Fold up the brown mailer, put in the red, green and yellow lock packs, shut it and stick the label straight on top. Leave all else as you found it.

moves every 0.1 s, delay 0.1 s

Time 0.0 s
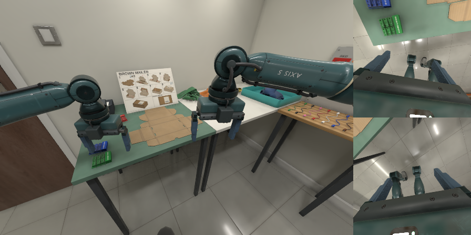C532 R530566326499600500600501507110e600522303 L444580328500600500600500507110e385536283

hold
B502499502
B508495506
B516489511
B525483516
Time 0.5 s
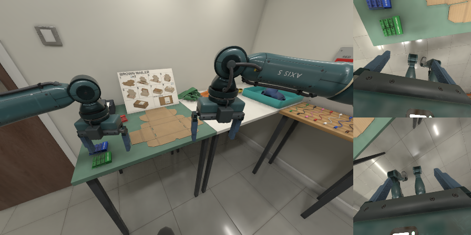C531 R530566326499600500600501507110e600522302 L445580328500600500600500507110e385536283

B532479522
B539475526
B544472530
B549469533
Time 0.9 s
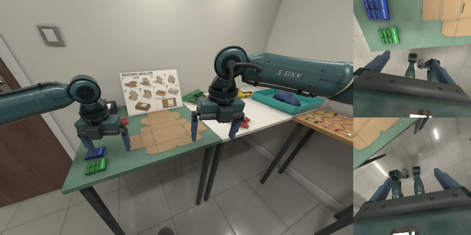C531 R530566326499600500600501507110e600522300 L445580328500600500600500507110e384536282

B552467536
B555466538
B556466538
B555466537
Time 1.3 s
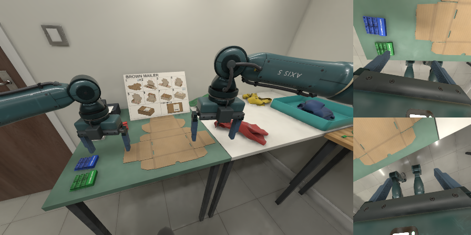C531 R530566326499600500600501507110e600522299 L444580328500600500600500507110e384536282

B553467536
B550468534
B546471531
B540474528
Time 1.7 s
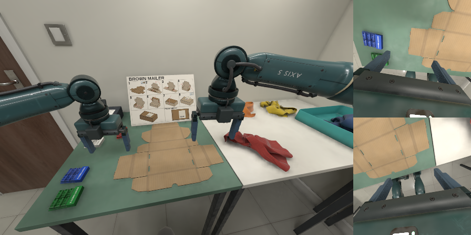C532 R530566326499600500600501507110e600522299 L444580328500600500600500507110e384536281

B534478524
B527483519
B520487514
B512492508
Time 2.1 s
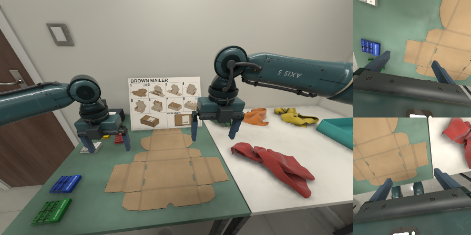C532 R530566326499600499600501507110e600522301 L444580328500600500600500507110e384536282

hold
hold
R492510492501512501460 L510506503500512500490 B500500500
R484521486501525501460 L520513508500525500500
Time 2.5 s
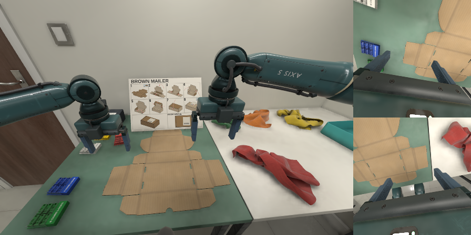C531 R529567326499600500600501505110e601522304 L445581328500600500600500506110e385536283

R482526484501530501460 L525516510500530500500
R481525483502530502460 L524516508500530500500
R481525482502530502464 L524515508500530500500
R481525483502530502500e486497507 L524516509500530500500e518504516
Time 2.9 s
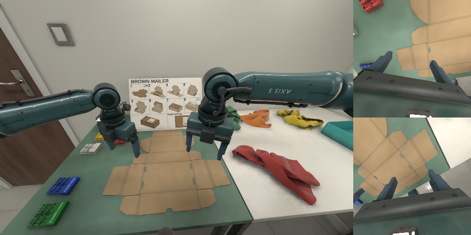C531 R521577318497600503592503462079e597523306 L455587332500600500592500462100e391539290

R481525483502530502500 L524515510501530500500
R481524483501530502500 L524515509501529500500
R481525483501530502500 L524516508500529500500
R481524483502530502500 L524515509500529500500
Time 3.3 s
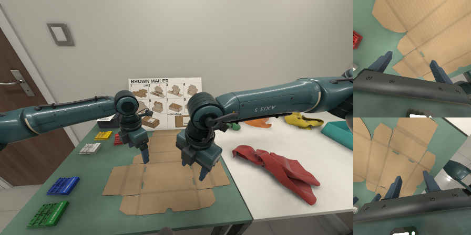C531 R513588311497600506567506426056e590522310 L466594336500600500567500426100e399541297

R482524483502530502500 L524515509500530500500
R482525483502530502500 L524515509500530500500
R481525483501530502500 L524516509500530500500e521506511
R482523484501528502500 L522514508501528500500e520504510
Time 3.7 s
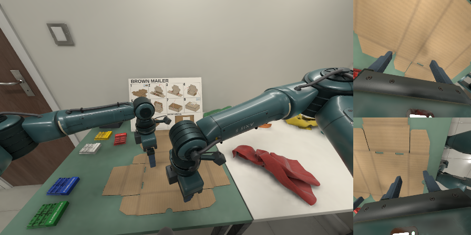C532 R505599303499600510529509405056e578524314 L476601340500600500528500404100e409545303

R489514490501518502500 L514509505500517500500
hold
hold
R500500500500500500500 L499499500501500499500
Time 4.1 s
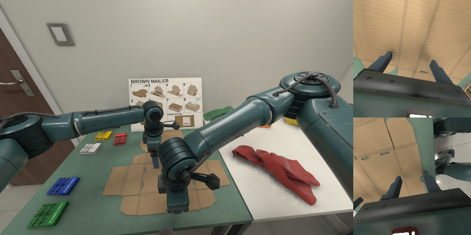C532 R501604300499599510507510401056e569526317 L481604342500600500508500400100e415546306

hold
R500500500 L500500500500500500500
R500501500 L501501500
R501508497 L503508499500499500500
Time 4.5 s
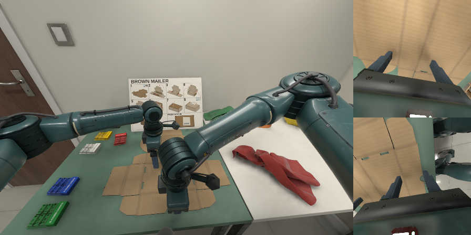C531 R501604300499599510507511401056e569526317 L481604342500600500508500400100e415546306

R503516495 L504516499
R502516497500499500500 L503518499500499500500
R501512500 L501515499
R500506504 L501516499
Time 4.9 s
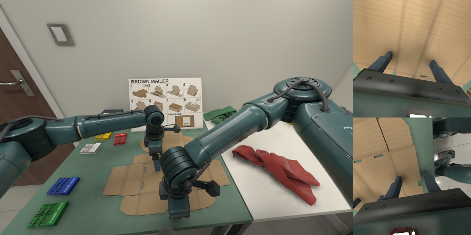C531 R502609299499599511508511401056e568529318 L482608342500600500509500400100e416549306

R500507509 L501517497
R500506513 L501518496
R499506515 L501518495
R500505515
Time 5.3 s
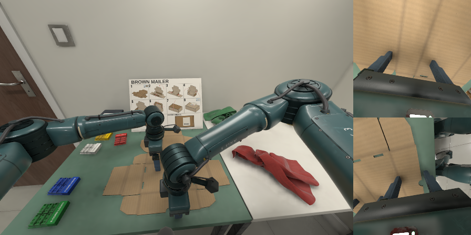C531 R502609300499600507509507401060e569530319 L482608342501600500509500400100e416549307

R500505513
hold
R500505510505501500507
L501518495
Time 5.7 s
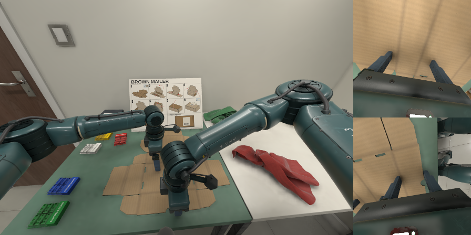C531 R501609301499600507509507401059e570530319 L482608342501600500509500400100e416549307

hold
R500503510e496495499
R500494510
R500483510
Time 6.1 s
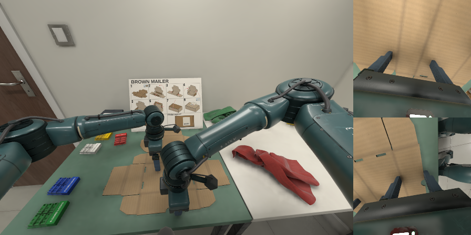C531 R502609301499600508509508401059e570529318 L482608342501600500509500400099e416549307

R500479511
R499483510502501500500
R500493502
R501502489
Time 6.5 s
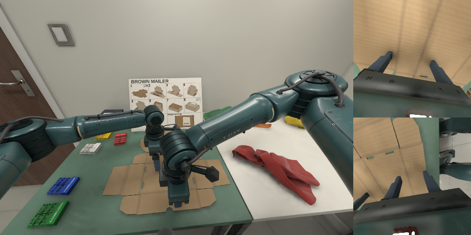C531 R501602303499599510508510401056e571525317 L482608342501600500509500400099e416549306

R501509488
R501514494
R500514499
R500510502
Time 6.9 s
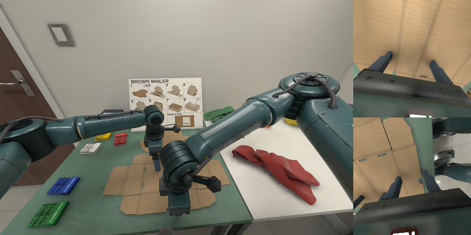C531 R502606299499599510508511401056e569526317 L482608342501600500509500400099e415549306

R500505506502500500500
R499500509505500500500
R499494507510500501500
R499489505516500502500
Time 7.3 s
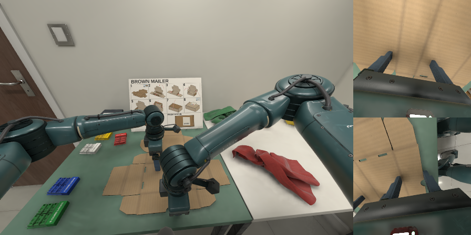C531 R502608301499599515508515401058e568527318 L482608342501600500509500400099e415549306

R500487506519500501500
R500487506520500501500e478480495
R499486508520500502500e477481494
R499485511519500502500
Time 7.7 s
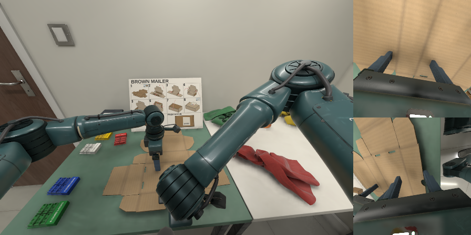C531 R502603301497592540508540409058e562521317 L482608342501600500509500400099e416549307

R499485516514501501500
R498487521508501500491
R498490528501501500500
R498494534496501500486 L501518495
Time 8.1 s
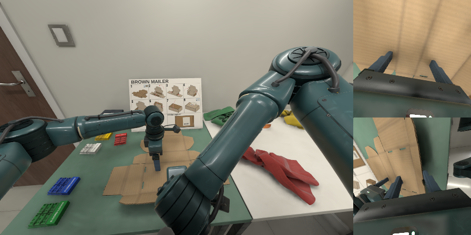C531 R501596304496586551508551415053e558515315 L482608342501600500509500400098e415549307

R498502536494501500500
R498510534494501500497
R498516528496501499500
R499520523
